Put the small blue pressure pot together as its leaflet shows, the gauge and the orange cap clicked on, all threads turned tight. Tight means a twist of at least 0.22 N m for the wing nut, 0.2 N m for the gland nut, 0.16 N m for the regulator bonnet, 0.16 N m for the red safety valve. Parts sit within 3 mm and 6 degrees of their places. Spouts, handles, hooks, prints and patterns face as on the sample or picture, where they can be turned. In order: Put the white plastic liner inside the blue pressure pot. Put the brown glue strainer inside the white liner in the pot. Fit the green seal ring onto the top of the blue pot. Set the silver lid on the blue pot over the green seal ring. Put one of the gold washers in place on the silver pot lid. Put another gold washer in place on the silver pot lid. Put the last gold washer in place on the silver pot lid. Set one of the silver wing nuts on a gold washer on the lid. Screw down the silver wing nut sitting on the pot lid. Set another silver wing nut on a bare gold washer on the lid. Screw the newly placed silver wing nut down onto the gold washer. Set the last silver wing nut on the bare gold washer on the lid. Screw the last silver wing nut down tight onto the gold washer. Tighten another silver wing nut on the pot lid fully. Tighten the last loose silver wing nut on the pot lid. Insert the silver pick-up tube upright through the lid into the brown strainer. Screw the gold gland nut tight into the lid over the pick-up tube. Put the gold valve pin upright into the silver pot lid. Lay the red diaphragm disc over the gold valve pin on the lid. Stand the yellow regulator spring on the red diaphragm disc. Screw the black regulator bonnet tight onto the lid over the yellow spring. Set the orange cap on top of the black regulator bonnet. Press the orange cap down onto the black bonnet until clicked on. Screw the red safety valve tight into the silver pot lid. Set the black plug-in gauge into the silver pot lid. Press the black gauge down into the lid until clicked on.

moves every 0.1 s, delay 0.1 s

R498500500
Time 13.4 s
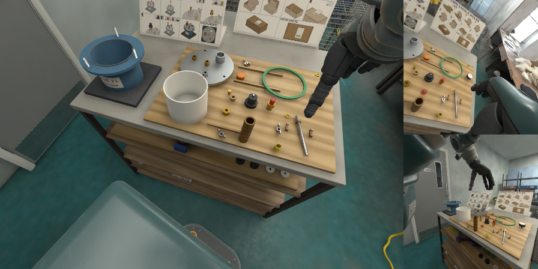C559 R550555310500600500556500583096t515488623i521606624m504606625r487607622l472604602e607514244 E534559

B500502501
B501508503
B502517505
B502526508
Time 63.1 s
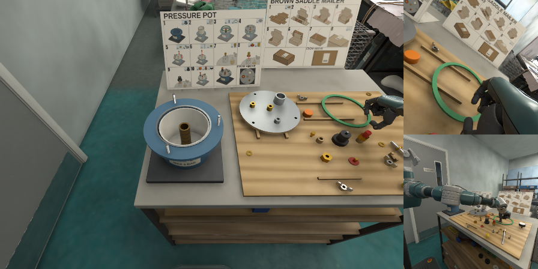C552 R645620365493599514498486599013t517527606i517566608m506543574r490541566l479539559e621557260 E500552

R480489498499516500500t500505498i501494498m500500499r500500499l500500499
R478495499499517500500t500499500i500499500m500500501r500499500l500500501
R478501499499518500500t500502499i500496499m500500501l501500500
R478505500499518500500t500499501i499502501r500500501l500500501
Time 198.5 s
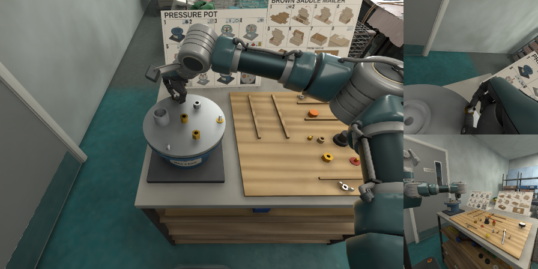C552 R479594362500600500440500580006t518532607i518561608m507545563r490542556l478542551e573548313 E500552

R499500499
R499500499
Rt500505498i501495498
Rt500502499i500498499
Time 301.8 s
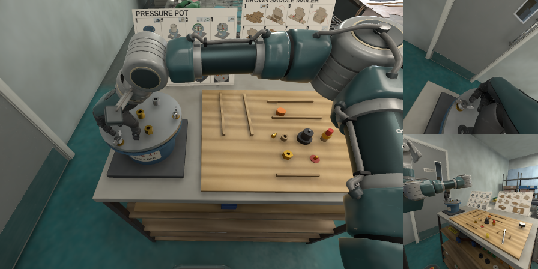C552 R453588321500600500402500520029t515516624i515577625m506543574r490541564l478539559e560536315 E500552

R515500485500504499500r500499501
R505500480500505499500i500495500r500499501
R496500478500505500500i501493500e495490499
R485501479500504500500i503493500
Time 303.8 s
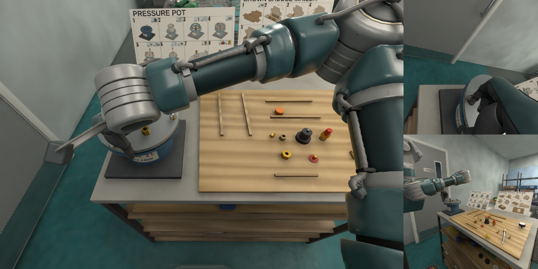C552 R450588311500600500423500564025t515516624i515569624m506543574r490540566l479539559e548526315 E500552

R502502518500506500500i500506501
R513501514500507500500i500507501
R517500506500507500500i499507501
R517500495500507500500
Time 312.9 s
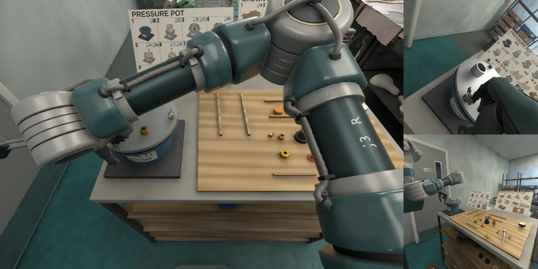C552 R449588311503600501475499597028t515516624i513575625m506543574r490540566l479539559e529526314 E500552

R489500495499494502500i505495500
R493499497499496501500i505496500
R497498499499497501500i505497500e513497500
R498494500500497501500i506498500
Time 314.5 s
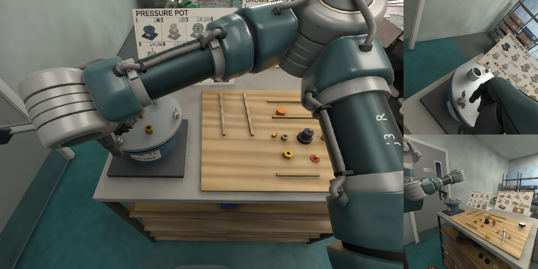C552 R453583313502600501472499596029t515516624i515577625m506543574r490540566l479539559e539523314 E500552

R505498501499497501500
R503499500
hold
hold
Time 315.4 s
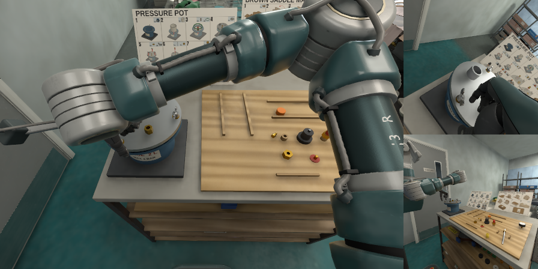C552 R455585313500600500468500595029t515516624i515577625m506543574r490540566l479539559e543525315 E500552

R500507499
R499502498
hold
R499500499
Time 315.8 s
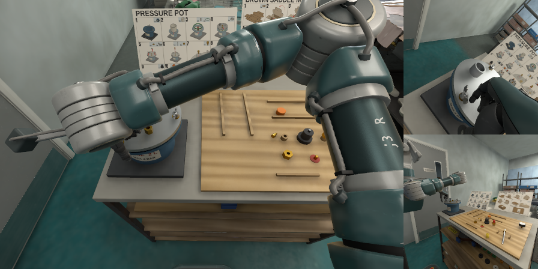C552 R455588313500600500468500595029t515516624i515577625m506543574r490540566l479539559e542527316 E500552

R499500499
R499500495
R497500490
R492500486
R486500487
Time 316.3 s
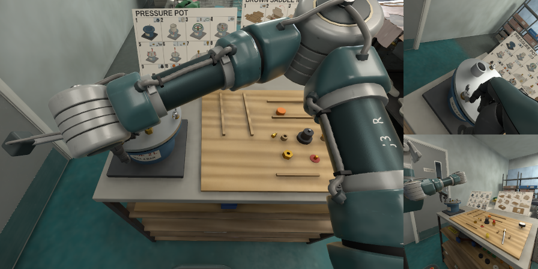C552 R455588311500600500468500595029t515516624i515577625m506543574r490540566l479539559e541527316 E500552

R480500494e480497498
R476499501
R482500503i502502501
R492501502i502504501
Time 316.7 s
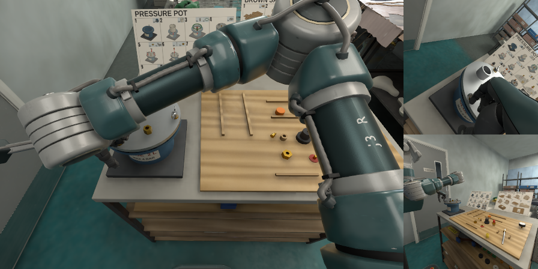C552 R448588309500600500469500595027t515516624i514574625m506543574r490540566l479539559e533526315 E500552

R499501501500499500500i501504501
R501500500i500504500
Ri500504500
hold
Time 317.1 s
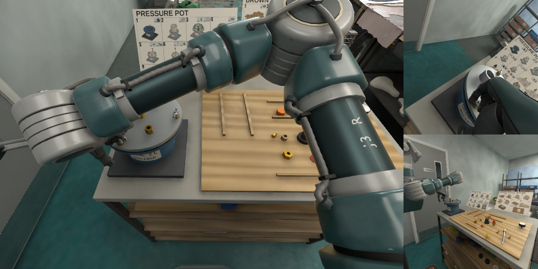C552 R446588310500600500468500595028t515516624i516576626m506543574r490540566l479539559e533527315 E500552

Ri499504500
hold
hold
Ri499503500
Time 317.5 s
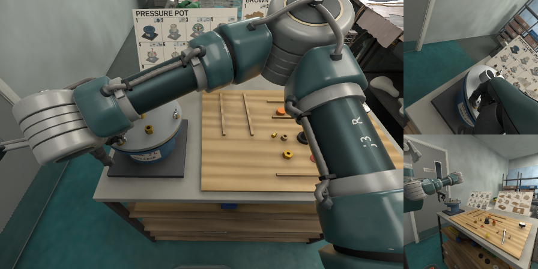C552 R446588310500600500468500595029t515516624i516577625m506543574r490540566l479539559e533527315 E500552

hold
R500500500
R500500507i498502500
R501500513
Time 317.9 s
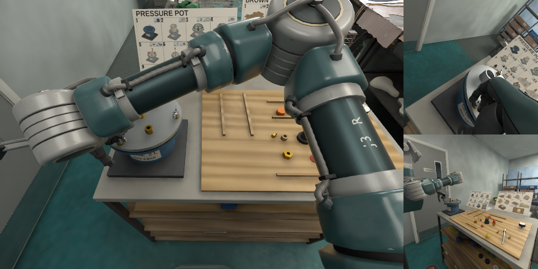C552 R446589310500600500468500595029t515516624i516578625m506543574r490540566l479539559e533527315 E500552

R505500514
R509500510
R511500507
R510500505
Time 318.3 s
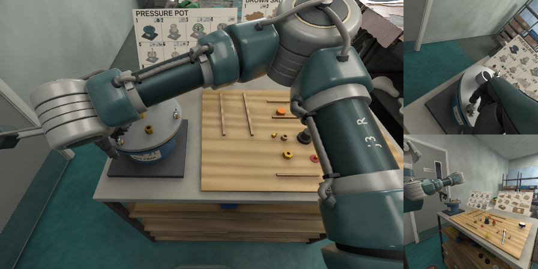C552 R449589315500600500467500595029t515516624i515577625m506543574r490540566l479539559e538528316 E500552

R506500503
hold
R501500499
Ri500499500
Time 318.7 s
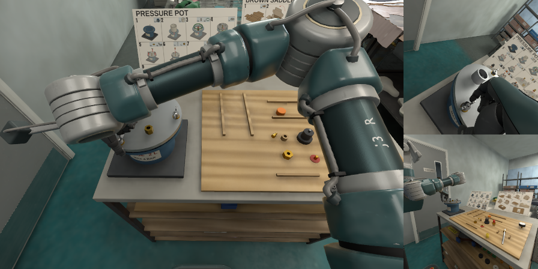C552 R451589317500600500467500595030t515516624i515580626m506543574r490540566l479539559e540528316 E500552

hold
R505500496i500498500
R510500492
R511499491i499497500
R510499492i499495500
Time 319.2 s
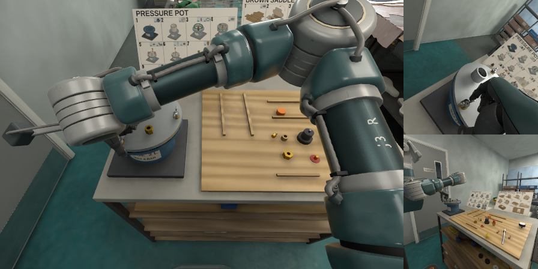C552 R453589316500600500467500595031t515516624i515581626m506543574r490540566l479539559e541528316 E500552

R507500494i499492499
Ri499489499
Ri499487499
Ri499485499
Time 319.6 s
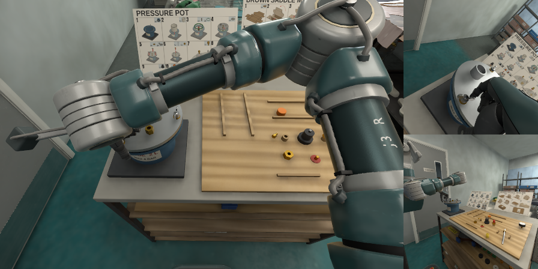C552 R455588314500600500467500594033t515516624i516585626m506543574r490540566l479539559e543528315 E500552

Ri499484498
Ri499483498
R504500496i499482498
Ri499482498
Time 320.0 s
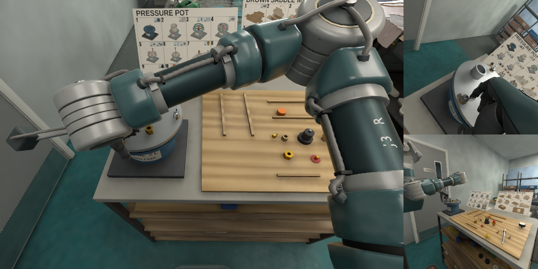C552 R455588314500600500467500594032t515516624i516583625m506543574r490540566l479539559e543528315 E500552

R504500493i499481498
R504500491i499481498
R504500490i500480497
R504500490i501478497
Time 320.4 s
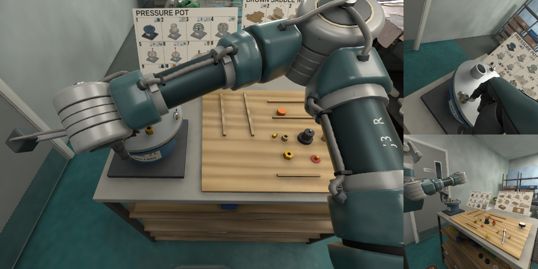C552 R455588313500600500467500595032t515516624i514583625m506543574r490540566l479539559e543527315 E500552

R504500490i501477497
Ri501475496
Ri502474496
Ri503473496
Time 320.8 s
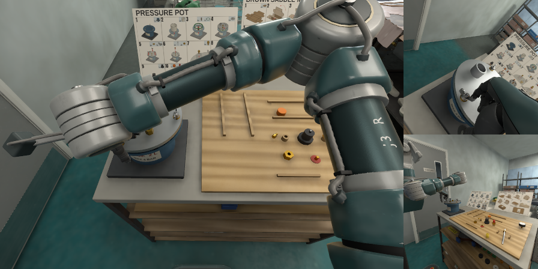C552 R455588312500600501468499595032t515516624i513583625m506543574r490540566l479539559e543527315 E500552

Ri503472495
Ri503471495
Ri503470495
Ri504470494
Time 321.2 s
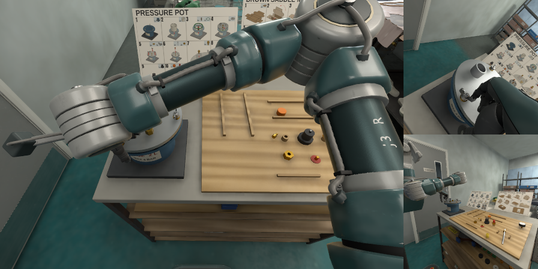C552 R455588312500600501468499595032t515516624i513582625m506543574r490540566l479539559e543527315 E500552

R503500491i504470494
R502500488i504470493
R500500486i504469493
R500500485i504468493e496497499
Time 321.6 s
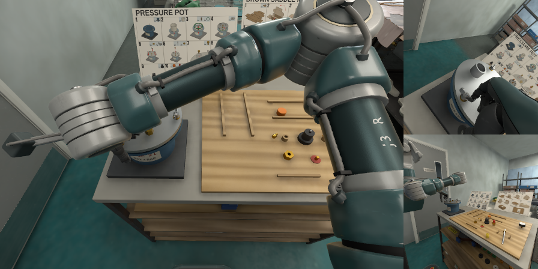C552 R455588311500600501468499595031t515516624i514582625m506543574r490540566l479539559e542527314 E500552

R500500486i504467492
Ri504466492
Ri505465492
hold
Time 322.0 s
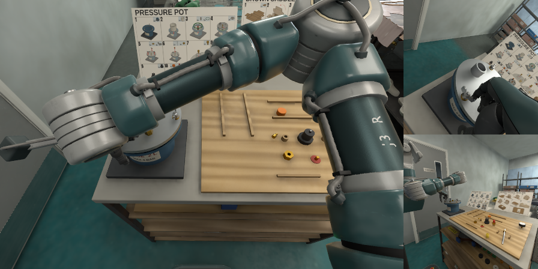C552 R455588310500600501469499595031t515516624i513582625m506543574r490540566l479539559e541526314 E500552

hold
hold
hold
hold
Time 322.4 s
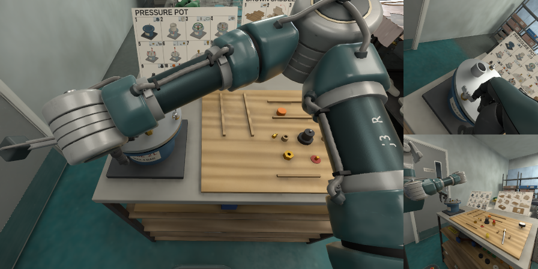C552 R455588310500600501469499595031t515516624i513582625m506543574r490540566l479539559e541526314 E500552

R499500487
R497500486
R497500486
R496500485i506465492
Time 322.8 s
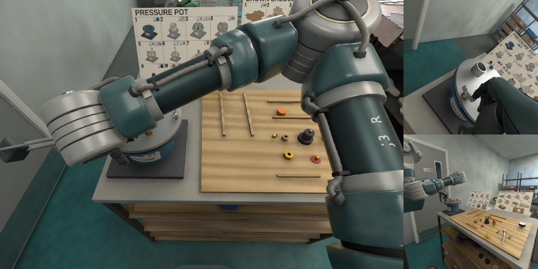C552 R454588310500600501470499595032t515516624i513582625m506543574r490540566l479539559e540526313 E500552

hold
hold
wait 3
Ri507464491
hold
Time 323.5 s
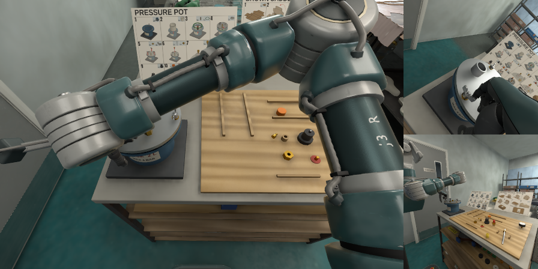C552 R454588309500600501470499595032t515516624i513583625m506543574r490540566l479539559e539526313 E500552

hold
Ri505464491
hold
hold
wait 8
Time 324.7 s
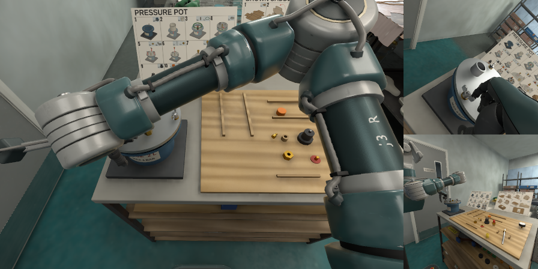C552 R454588309500600501471499596032t515516624i515583626m506543574r490540566l479539559e538526313 E500552

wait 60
R496499493
R497498500
R498494506
R498487509
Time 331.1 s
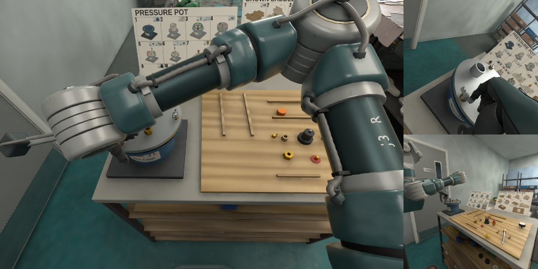C552 R454588313501600500470500595027t515516624i517572625m506543574r490540566l479539559e541526314 E500552

R502477507500499501500i502475492
R508472507500502501500i501483494
R520482518500507500500i499508503e522491496
R531495530500512500500i497524507
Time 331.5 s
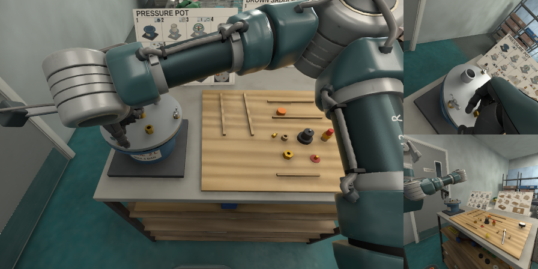C552 R457579318500600500472500596015t515516624i519549618m506543574r490540566l479539559e545524315 E500552

R536501534500514500500i497524506
R535502532500514500500i498516503
R530504527500512500500i499507501
R524506521500510500500
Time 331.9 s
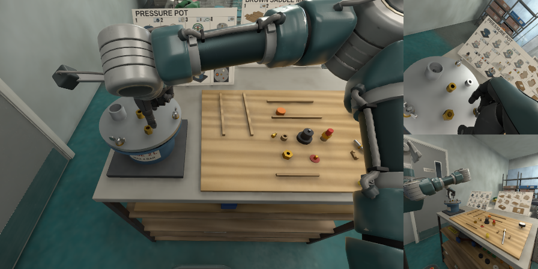C552 R472580332500600500492500600028t515516624i516576625m506543574r490540566l479539559e557524313 E500552

R513509511501506499500
R504510504
R499506500
R499502499500500500500
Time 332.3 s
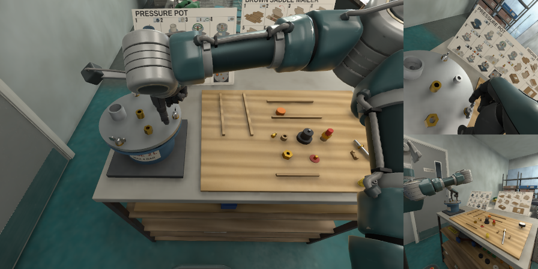C552 R477583337500600500499500600029t515516624i515577626m506543574r490540566l479539559e562527313 E500552

R499500498
hold
hold
R498503499e499499500
R498507500e499499500
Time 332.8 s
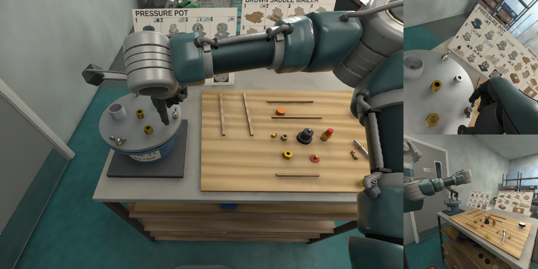C552 R477584337500600500499500600029t515516624i515577626m506543574r490540566l479539559e562527313 E500552

R499509500e499503501
R500510500
R504508501
R508504503
